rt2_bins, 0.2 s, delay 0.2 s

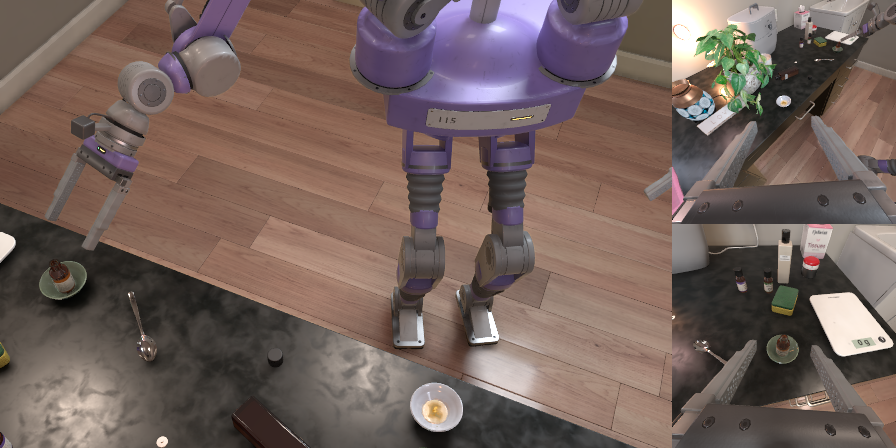R 335 -708 112, 58 -53 -62, -67 -74 0, 80. L 520 86 299, 25 -78 -58, -95 -32 1, 80. Camera 1028 -343 927, -64 3 -77, 5 100 0

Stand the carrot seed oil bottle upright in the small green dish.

0 127 129 129 128 128 128 0 128 128 128 128 128 128 0
